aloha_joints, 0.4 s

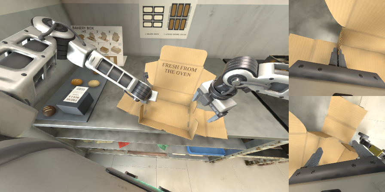R joints 91 41 -97 114 -100 82 -53, 417 -135 129, 14 -1 -99, -79 -60 -11, 96. L joints 96 30 -127 114 -143 61 -72, 476 120 53, 60 0 -80, 0 -100 0, 2. Torso joints 472. Base. Head 19 49. Camera 114 25 482, 62 21 -75, 32 -95 0
[1.672, 0.527, -2.218, 1.998, -2.496, 1.073, -1.252, 0.02, 1.588, 0.713, -1.693, 1.994, -1.741, 1.434, -0.920, 0.87, 0.472, 0.000, 0.000, 0.000, 0.330, 0.852]

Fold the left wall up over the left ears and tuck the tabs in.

[1.670, 0.525, -2.219, 2.000, -2.507, 1.078, -1.245, 0.00, 1.561, 0.686, -1.670, 1.923, -1.673, 1.467, -0.676, 0.94, 0.472, 0.000, 0.000, 0.000, 0.330, 0.851]
